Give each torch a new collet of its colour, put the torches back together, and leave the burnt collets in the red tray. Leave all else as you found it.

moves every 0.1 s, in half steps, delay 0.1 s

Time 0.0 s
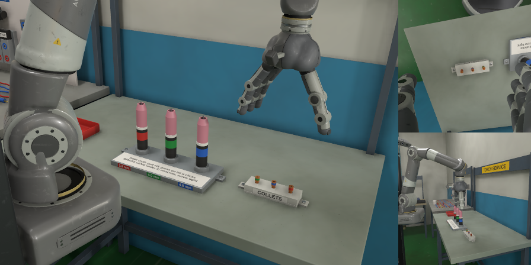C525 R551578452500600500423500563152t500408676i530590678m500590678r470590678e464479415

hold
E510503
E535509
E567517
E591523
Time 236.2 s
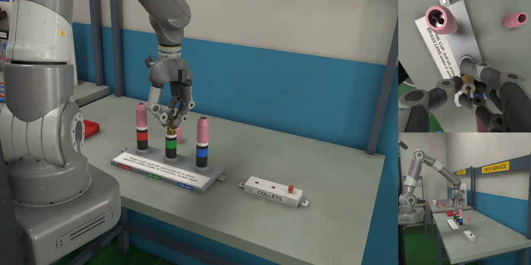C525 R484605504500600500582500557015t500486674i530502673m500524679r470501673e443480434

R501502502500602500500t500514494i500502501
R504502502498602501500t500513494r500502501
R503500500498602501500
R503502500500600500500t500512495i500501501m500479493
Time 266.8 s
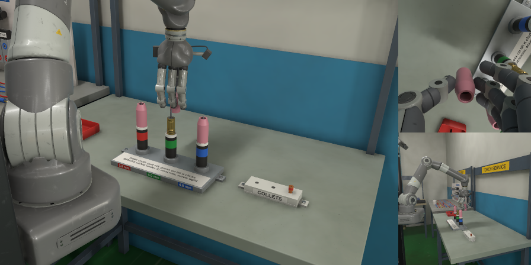C525 R486594527500600501487501401026t500474675i530532678m500523680r470532678e433487449

R497444416
R498468414
R498488430
R498498453
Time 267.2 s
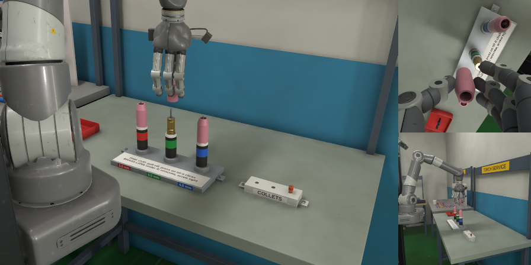C525 R485584509500600501487501401026t500474675i530532678m500523680r470532678e437479429

R499502476
hold
hold
hold
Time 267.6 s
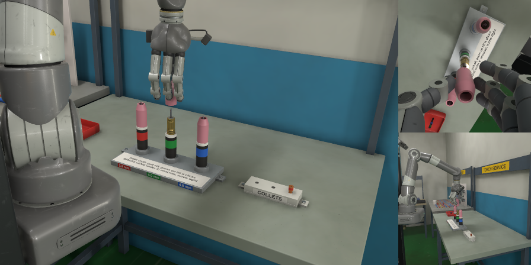C525 R485584505500600501487500401026t500474675i530532678m500523680r470532678e438478426

R500516500493500501500
R501534502490500500500
R501550504493498501500
R500554500
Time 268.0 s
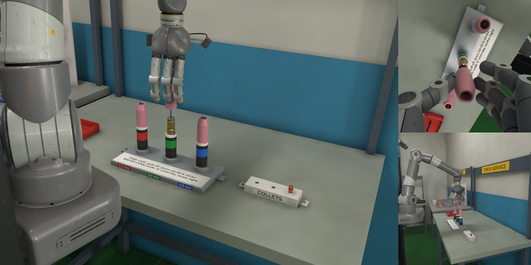C525 R485589505500600495488495401026t500474675i530532678m500523680r470532678e435480434

R502550496
R500544500
R500538500
R499532498
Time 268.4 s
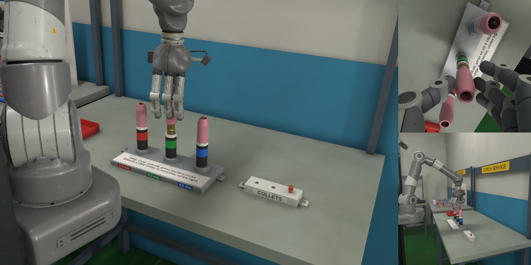C525 R485600505499600495488495401026t500474675i530532678m500523680r470532678e434482440

R500524500
R500520500
R500512500
hold
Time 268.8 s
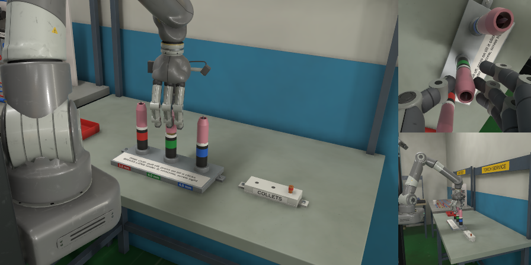C525 R485606505499600495488495401026t500474675i530532678m500524680r470532678e434484443

hold
hold
Rt500499500m500496499
Rt500499500m500499500
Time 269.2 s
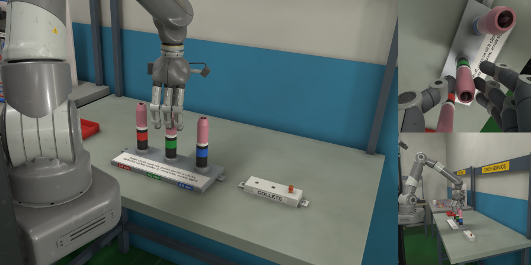C525 R485606505499600495488495401026t500474675i530532678m500524680r470532678e434484443

Ri500501500m500501500r500501500
Rt500499500i500503500m500502500r500503500
Rt500497500i500504500m500504500r500504500
Rt500496500i500505500m500505500r500505500
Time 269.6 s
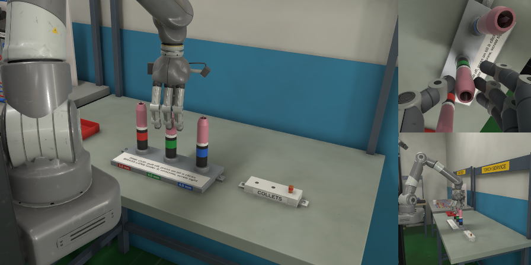C525 R485606505499600495488495401030t500472675i530534678m500525680r470534678e434483443

Rt500494500i500502500m500510499r500502500
Ri500498500m500507498r500498500
R499500498t500504500i500496500m500490498r500496500
R490500500t500504500i500495500m500492499r500495500
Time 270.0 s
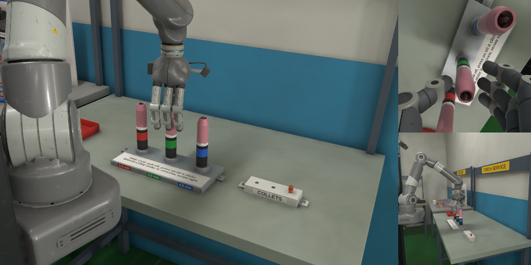C525 R485606505499600495488495401043t500467676i530536678m500533679r470536678e434483443

R481500502t500504500i500495500m500493499r500495500
R484500502502500499500t500504500i500495500m500494500r500495500
R493500501503498500500t500504500i500495500r500495500
Rt500504500i500495500m500495500r500495500
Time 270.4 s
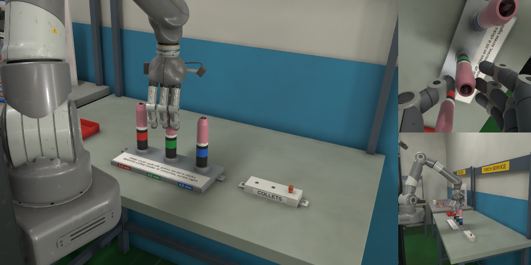C525 R482606505500600496488496401027t500472676i530530678m500522678r470530678e433483441

Rt500504500i500495500m500494499r500495500
R501500502502498499500t500504500i500495500m500499499r500495500
Rt500501500i500495500r500495500
Rt500499500i500495500r500495500
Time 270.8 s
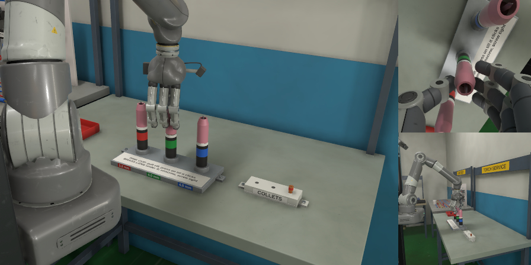C525 R482606505500600497490497401021t500476676i530524678m500521678r470524678e434483441

Ri500495500m500499500r500495500
R500500500503498500500i500495500r500495500
Ri500495500m500499500r500495500
R501500502i500495500m500499500r500495500
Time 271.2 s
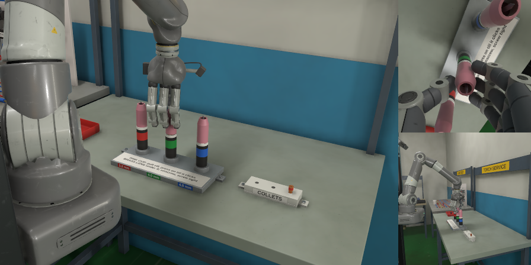C525 R482606505500600498491498400023t500475676i530518678m500521678r470518678e434482440

R500502503500498500500i500495500r500495500
R500502503i500500499r500495500
R500500503502498499500i500500499r500495500
Rr500495500
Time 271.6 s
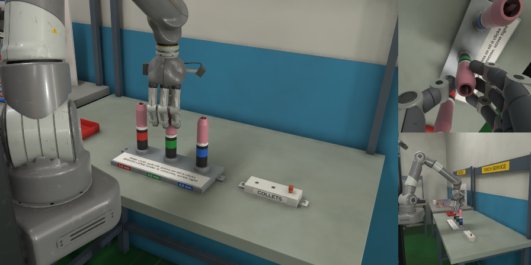C525 R482606506500600498492498400024t500475676i530516678m500522679r470512678e434482440

R500502503503500500500t500506499i500496499m500495499r500497499
R501502504503498500500t500520493i500488496m500487496r500492496
Rt500531485i500481492m500480492r500486492
R501506504t500532483i500480491m500478491r500485492
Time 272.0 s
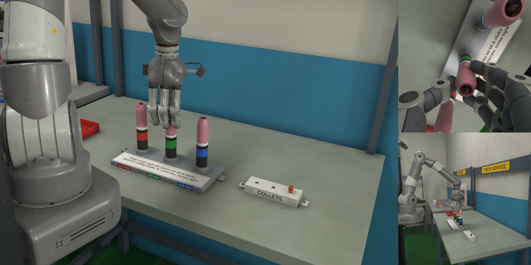C525 R482606506500600500493500400019t500480675i530516678m500522679r470505676e434482440

R500510503i500477491m500475491r500489495
R500514503m500474490r500495498
R500522503t500528485i500477490m500473490
R500526503t500527486i500476490r500500501
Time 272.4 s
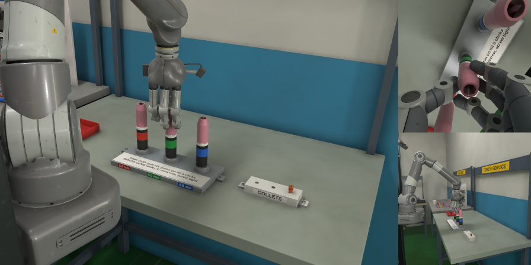C525 R483607506501600500493500400017t500483673i530516678m500523679r470492669e434482440

R500530503t500528485i500478491m500475491
R501532502
R500532500
R500532500
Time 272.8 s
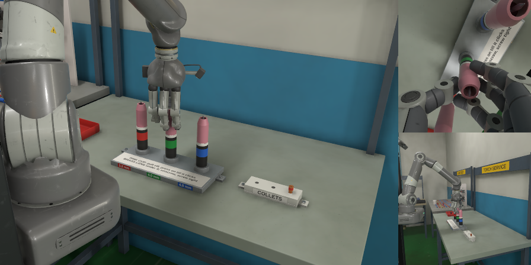C525 R482607506501600500493500400017t500485672i530516678m500525679r470492670e434483441

hold
hold
hold
R500518500
R499508498
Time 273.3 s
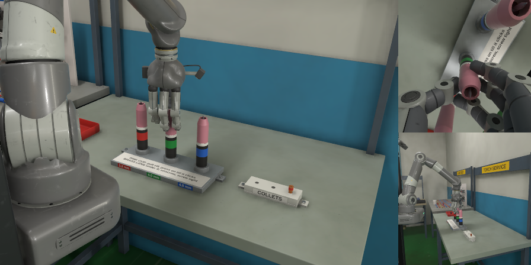C525 R482608506502600499493499400017t500485672i530517678m500525679r470492670e433483441

R500500500
R500492500
R500492500
R500492500
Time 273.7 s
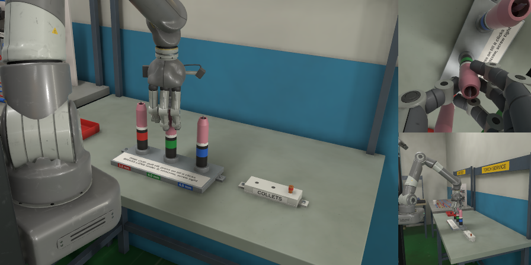C525 R482607506501600499493499400017t500485672i530517678m500525679r470492670e434483441

hold
hold
Rt500514494i500488496m500486496
Rt500499500i500499500m500499500
R500494500500502500500t500499500i500501500m500501500r500502500
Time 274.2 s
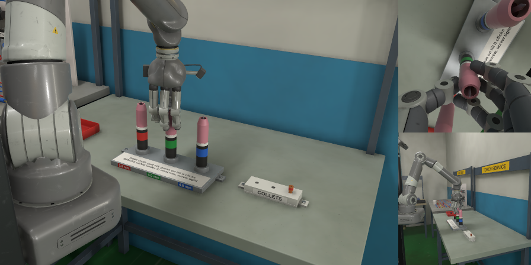C525 R482607506500600500493500400018t500484673i530517679m500525680r470492670e434482440

Rt500498499i500502499m500502499r500503500
R499496498500502500500t500497499i500503499m500503499r500505500
Rt500491501i500509499m500506499r500516504
R498500494t500481502i500516499m500510499r500531506
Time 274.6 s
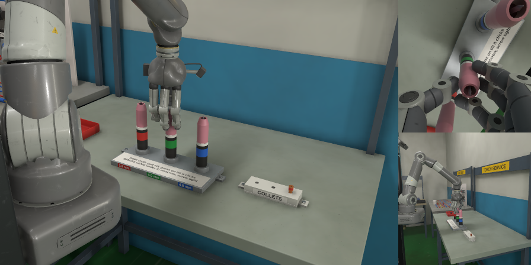C525 R483606506500600500492500400026t500480673i530521679m500529679r470496670e434482440

R498500491t500484502m500505499r500529506
Rt500492502i500506500m500500499r500522504
R502500496r500512502
Ri500498500m500498500
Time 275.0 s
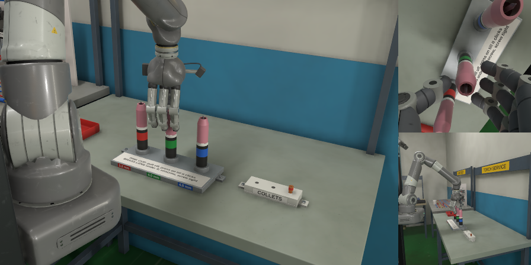C525 R482606505500600500492500400046t500465675i530534678m500535678r470528677e434482439

hold
R500496500t500504500i500496500m500496500r500498500
R500480500t500504499i500498500m500498500
R500458500t500516495i500492498m500492498r500491498
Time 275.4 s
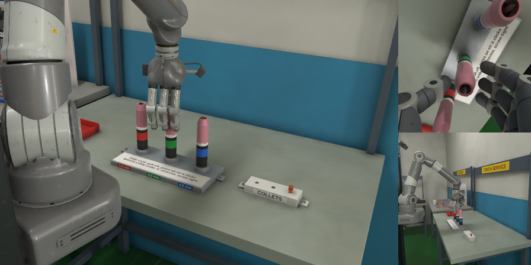C525 R482605505500600499492499400041t500467676i530531678m500532678r470530678e434481437

R497436500t500504499i500497500m500498500r500498500
R488426504t500513497i500492499m500492499r500494499
R468442515500498500500t500494503i500502501m500501501r500504501
R446466528500494500500
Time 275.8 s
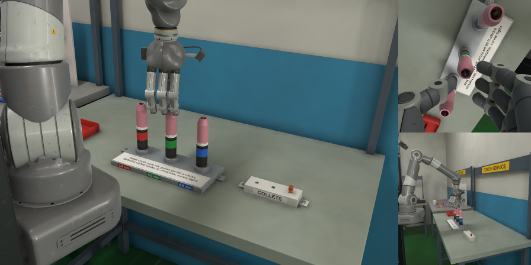C525 R481591506500600500492500400025t500478673i530525677m500526677r470525677e436478428

R423486538500490500500r500504501
R414502543498490501500e471504518
R429524533498492501500t500498500
R455544523
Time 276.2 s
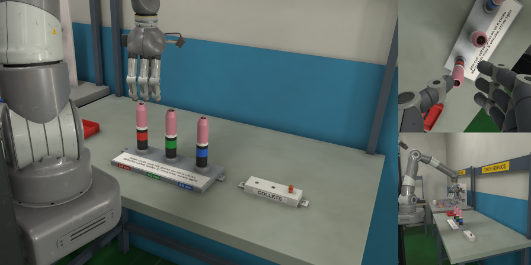C525 R466589513500600500498500400035t500470676i530529678m500528678r470529678e433479429

R482556509
R496560501
R500556500
R502544499
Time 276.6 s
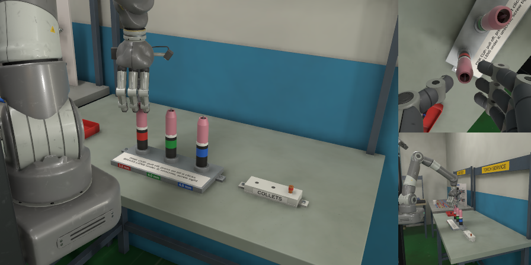C525 R460600516500600499500499400036t500469676i530529678m500528678r470529678e428481437

R500524497
hold
R500500500
hold
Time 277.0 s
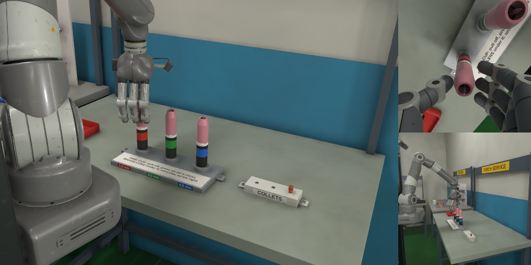C525 R460606516500600500499500400036t500469676i530529678m500528678r470529678e427483440

Rt500504500i500496500m500496500r500496500
Rt500505500i500495500m500495500r500495500
R503498500500498500500t500505500i500495500m500495500r500495500
Rt500505500i500495500m500495500r500495500
R500500500t500505500i500495500m500495500r500495500
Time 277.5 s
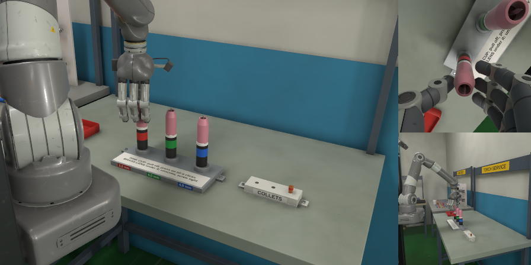C525 R460606516500600500500500400027t500474676i530524678m500524678r470524678e427483440

Rt500505500i500495500m500495500r500495500
R498500501500498500500t500499500i500495500m500500499r500495500
Rt500499500i500495500m500501500r500495500
Ri500495500r500495500
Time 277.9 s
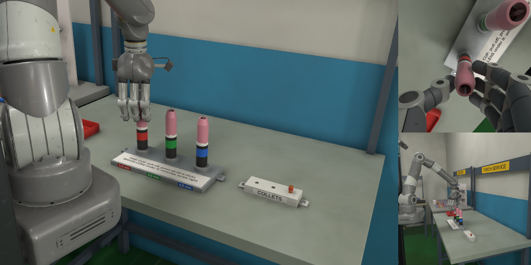C525 R460606516500600500501500400023t500476676i530519678m500522678r470519678e427483440

R501500502500498500500i500495500r500495500
Ri500500499r500495500
R500500503r500495500
R500500503i500500499r500495500
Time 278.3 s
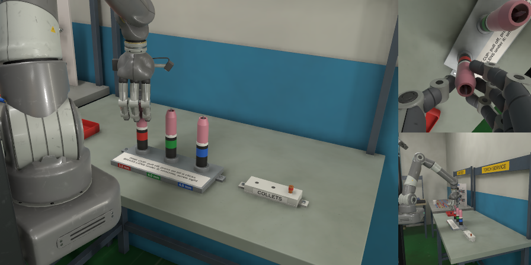C525 R460606516500600500502500400025t500475676i530516678m500523679r470512678e427483441

R500500503500498500500t500502499i500499500m500498499r500500499
R501500504t500515495i500492498m500491497r500494497
R501500504502498499500t500528487i500485494m500483494r500488494
R499500506t500534482i500479491m500478492r500483492
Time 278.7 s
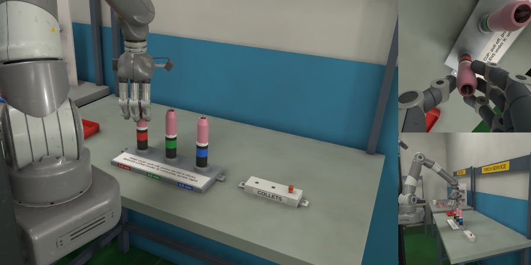C525 R460606517500600500503500400020t500480675i530517678m500524678r470507676e427483441

Rt500530483m500477491r500488494
R500496503t500530484i500477491m500475491
R501490502r500498500
R501486502
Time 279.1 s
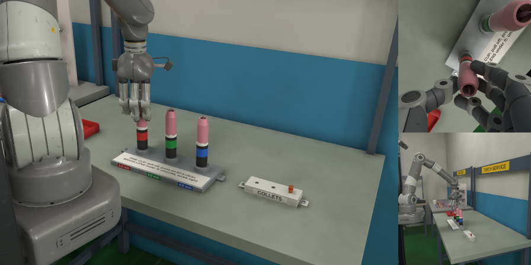C525 R460606517500600499503499400018t500483674i530517678m500524678r470493670e427483441

R500482500t500527485i500477490m500474490
R500480500
R500474503
R500468503
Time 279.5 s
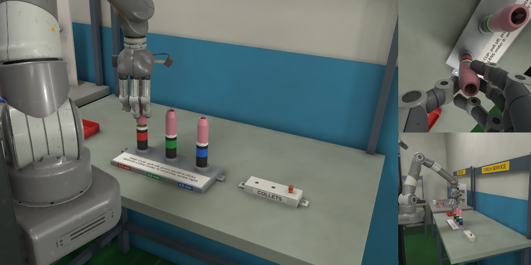C525 R460602517500600500503500400017t500484673i530517679m500525679r470493670e428482438

R498460501
R498452501
R498448501
R500448503
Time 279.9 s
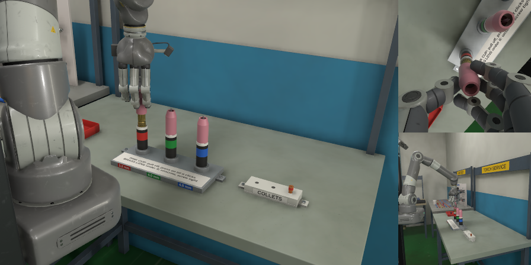C525 R460595517500600500503500400017t500484673i530517679m500525679r470493670e429480435

R500454500t500526487i500476489
R502464499
R502480499
hold
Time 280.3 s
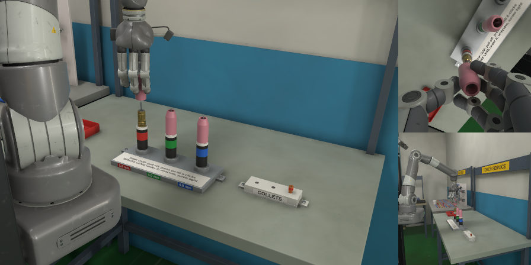C525 R460584517500600501503501400017t500484673i530517679m500524679r470493670e432479430

hold
R501500520
R502502544497500500500
R502516573
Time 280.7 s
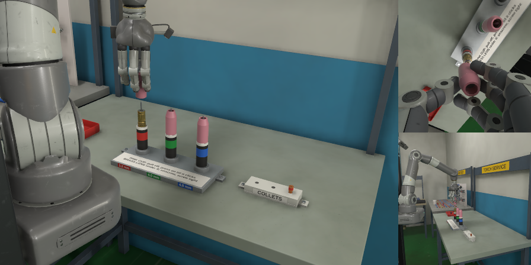C525 R460584520500600500503500400017t500484673i530517679m500524679r470493670e429481435

R502532590496500498500
R504560586496500498500
R504584576496500498500
R502598567496500498500
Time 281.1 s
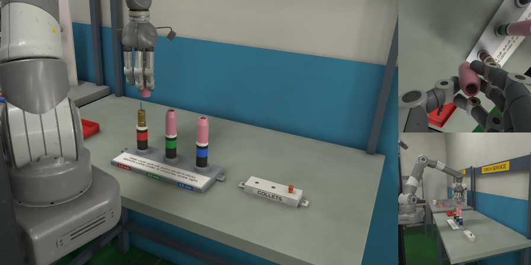C525 R461594538501600496503496400017t500484673i530517679m500524679r470493670e424493458

R502604560496498498500
R504606556498498497500
R504602553499500498500t500525487i500475488m500473489
R500590538
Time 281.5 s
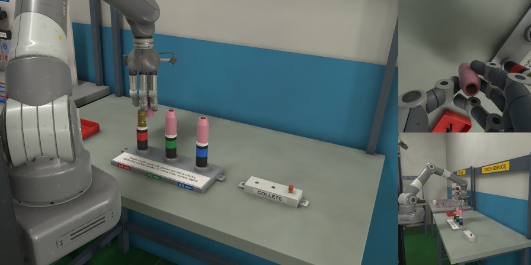C525 R461617551503600491504491400017t500484673i530517679m500524679r470493670e423510477

R502574522502500499500
R501550507
R500532503
R500514500
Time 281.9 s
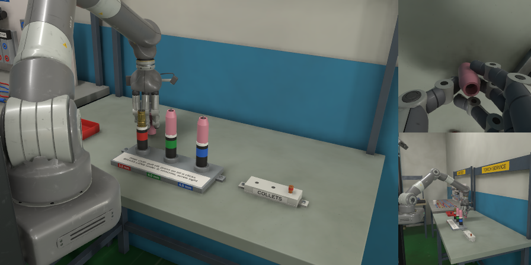C525 R461632556503600491504491401017t500484673i530517678m500524679r470492670e424517483

hold
hold
hold
R500502500t500513495i500487495m500486495
R500502500500502500500t500501500i500499500m500499500
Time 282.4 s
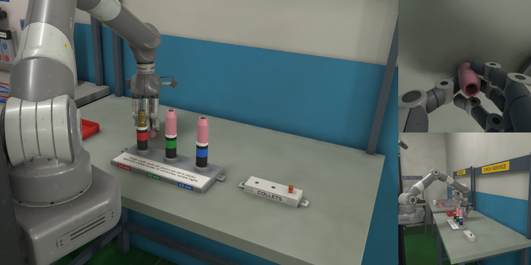C525 R461632556503600491504491400017t500484673i530517678m500524679r470493670e423517482

Rt500499500i500501500m500501500r500502500
Rt500497500i500502500m500502500r500503501
Rt500496500i500503500m500503500r500505501
R502502499500502500500t500491500i500508499m500506499r500516503
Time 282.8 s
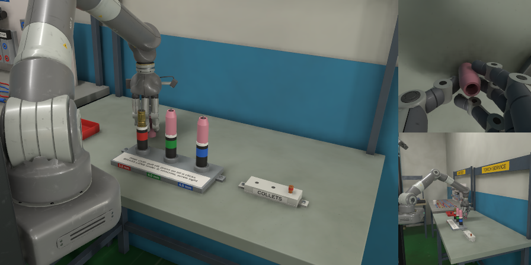C525 R461633556503600491503491400023t500481674i530520679m500528679r470494671e423517482

R502500499t500482502i500515499m500512499r500531506
Rt500486501i500511499m500507499r500529505
Rt500492502i500506500m500501500r500522504
Ri500501500m500496500
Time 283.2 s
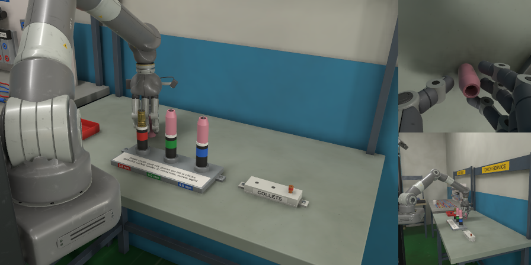C525 R461633556503600491502491400047t500467675i530533678m500537678r470524676e423517482

R500496500t500503501i500496500m500496500r500502501
R500480500500502500500t500504500i500495500m500494500
R500458500m500495500
R500436497501506502500t500508498i500497499m500495499r500496499
